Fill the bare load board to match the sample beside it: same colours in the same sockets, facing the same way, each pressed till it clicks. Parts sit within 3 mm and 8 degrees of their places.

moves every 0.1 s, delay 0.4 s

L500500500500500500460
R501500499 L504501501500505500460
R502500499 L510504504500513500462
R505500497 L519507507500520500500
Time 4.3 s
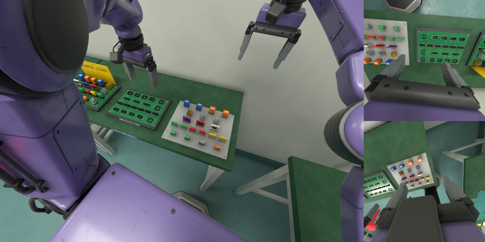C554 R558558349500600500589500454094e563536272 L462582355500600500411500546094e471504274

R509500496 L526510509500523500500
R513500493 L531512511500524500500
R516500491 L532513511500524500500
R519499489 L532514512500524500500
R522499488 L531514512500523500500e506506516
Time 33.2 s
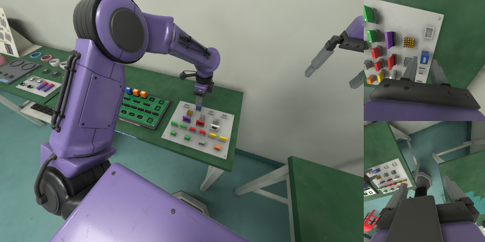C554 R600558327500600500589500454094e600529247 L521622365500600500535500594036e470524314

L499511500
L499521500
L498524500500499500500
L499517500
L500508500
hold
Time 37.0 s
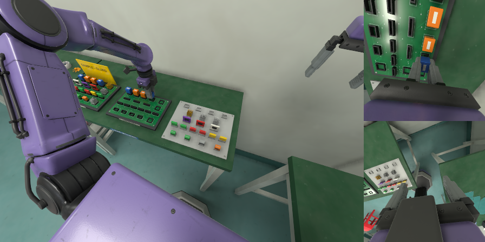C554 R600558327500600500589500454094e601529247 L458625381500600500534500594021e431523316

L500511500
L500511500
L500511500
L500513499
L500514499
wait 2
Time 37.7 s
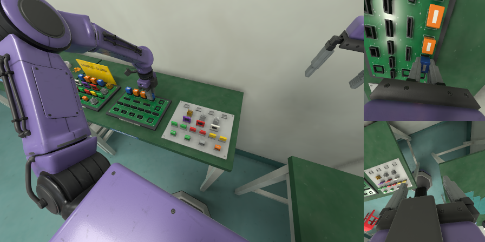C554 R600558327500600500589500454094e601529248 L458628381500600500535500594021e432524318

L500506500
L500501499499500499510
L500500499
L500499500
L500497500500500500500
L501496499
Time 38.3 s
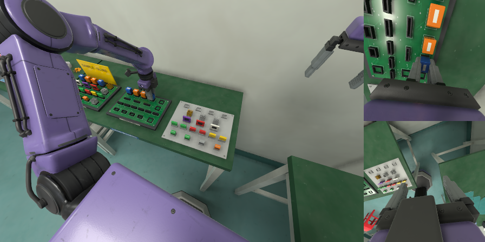C554 R600558327500600500589500454094e601530248 L458628381500600500535500594026e432525318

L503489498
L508480496
L520477490
L533480484500500500508
L546488478
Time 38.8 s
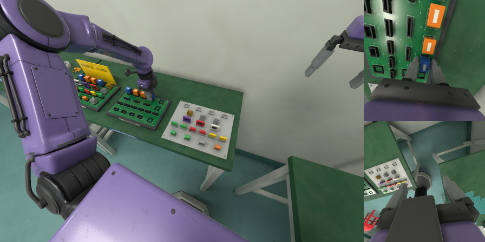C554 R600558327500600500589500454094e600529248 L458628381500600500535500594031e431524317

L552495475
L555499474
L555501473
L555500473
L555500473
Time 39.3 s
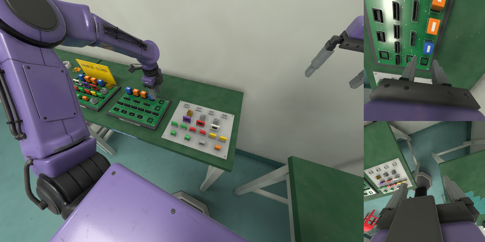C554 R600558327500600500589500454094e601529248 L470620375500600500535500594039e439518313

L553501475
L550504476
L540508481
L530513485
L517514492
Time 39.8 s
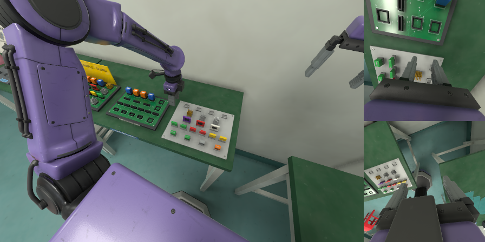C554 R600558327500600500589500454094e600529248 L497620362500600500535500594039e453516310

L508514496
L501509499
hold
L499501500
hold
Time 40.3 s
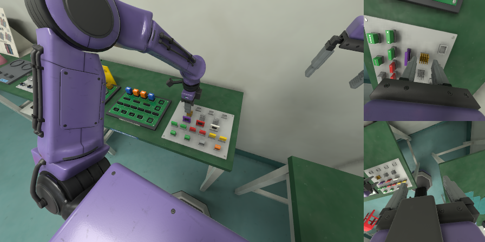C554 R600558327500600500589500454094e600529247 L509625356500600500535500594039e462518310

hold
L500508500
L500515500
L499517500
L500512501
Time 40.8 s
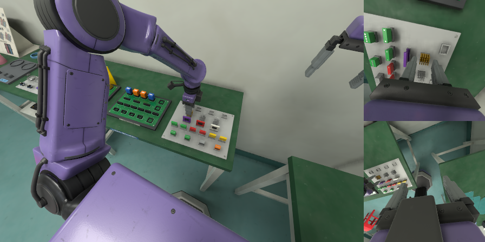C554 R600558327500600500589500454094e601529247 L509626356500600500535500594039e462518311

L500506500
hold
hold
L500500500500500500461
hold
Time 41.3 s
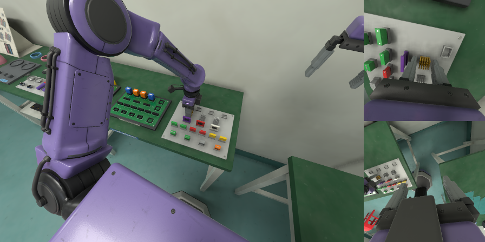C554 R600558327500600500589500454094e600529247 L509632356500600500535500594039e464520313

hold
hold
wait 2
L500492500
L499483500
L497469501
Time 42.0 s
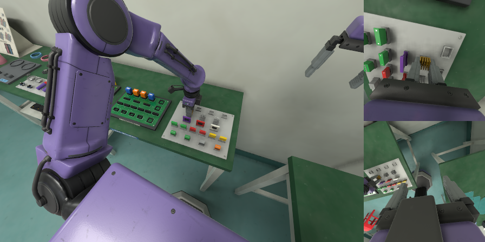C554 R600558327500600500589500454094e601529247 L509632356500600500535500594024e464520313

L492462503
L478465511
L463475519
L452488526
L448495528
L446499528
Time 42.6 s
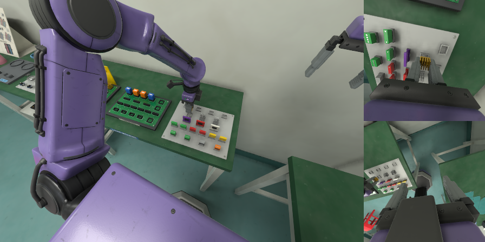C554 R600558327500600500589500454094e600529248 L507621357501600500535500594024e458516309

L447501527
L449505526
L455511523
L468518517
L483524509
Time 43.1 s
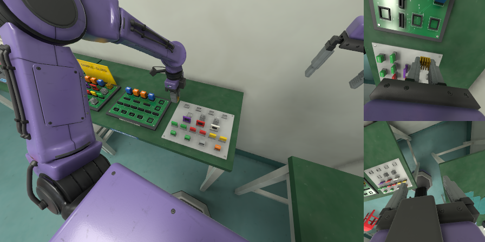C554 R600558327500600500589500454094e601529247 L486617368501600500535500594024e444516311

L494523503
L499518500
L500510500
hold
hold
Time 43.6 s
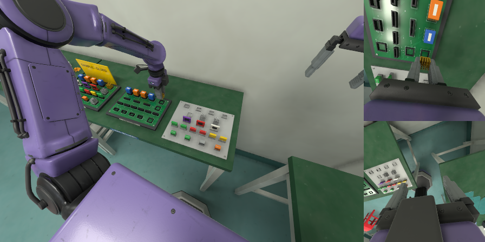C554 R600558327500600500589500454094e601529247 L471624376500600500535500594024e438521316

hold
hold
L500503500
L500507500
L500509500
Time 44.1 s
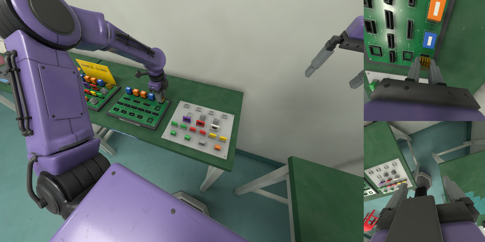C554 R600558327500600500589500454094e601529247 L471627376500600500535500594024e439522317

L500509500
L500509500
L500512500
hold
L500512500
hold
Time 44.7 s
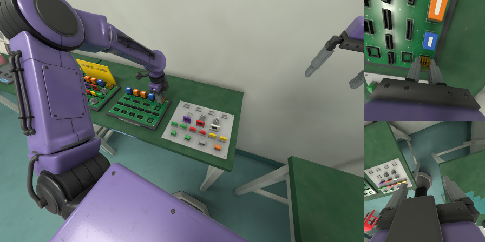C554 R600558327500600500589500454094e601530248 L471629376500600500535500594024e439523318

hold
L500506500
L500501499499500500510
L500499499
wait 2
L500496499
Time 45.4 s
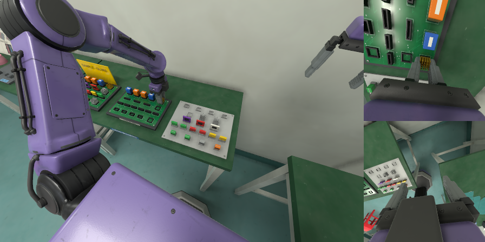C554 R600558327500600500589500454094e601530248 L471630376500600500535500594032e439523318

L502488499
L507478498
L520474491
L534478483500500500505
L547487476
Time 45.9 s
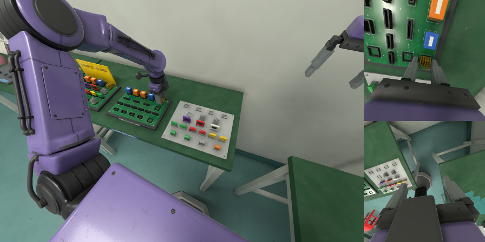C554 R600558327500600500589500454094e600529248 L471628376500600500535500594034e439522317

L555494474
L558499473
L559501472
L559500472
L559500472
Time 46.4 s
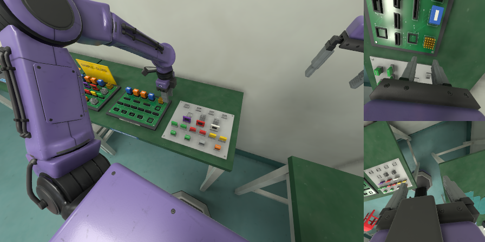C554 R600558327500600500589500454094e600529248 L489620368500600500535500594039e446517312

L556501473500499500500
L552503475
L543509479
L532512485
L518515491
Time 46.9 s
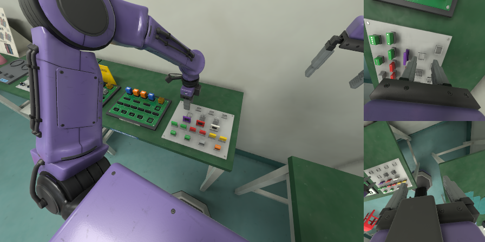C554 R600558327500600500589500454094e600529247 L514620356499600500534500594039e463517309

L508514496
L502510499
hold
hold
hold
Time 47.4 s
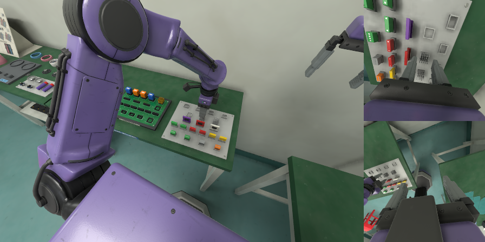C554 R600558327500600500589500454094e600529247 L525625350499600500534500594039e472520308

L499508500
L499515500
L499518500
L500513500
hold
hold
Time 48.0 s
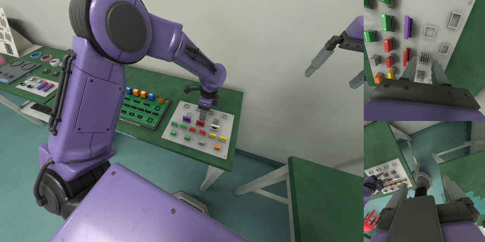C554 R600558327500600500589500454094e601529248 L525627350500600500534500594039e473521310

hold
L500500500500501500461
hold
hold
hold
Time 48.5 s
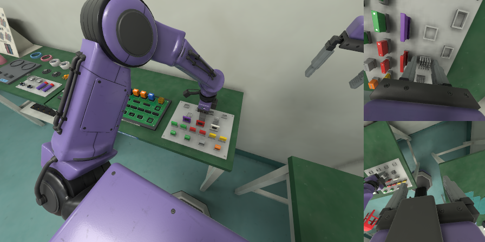C554 R600558327500600500589500454094e601529248 L525632350500600500534500594039e475523310

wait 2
L500491500
L499481500
L495467501
L487460503
L470465507
L453477512
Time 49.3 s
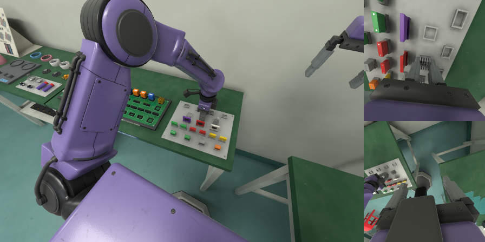C554 R600558327500600500589500454094e600529247 L525630350500600500535500594024e474522310

L441490515
L437496517
L436499516
L436500516
L435500515
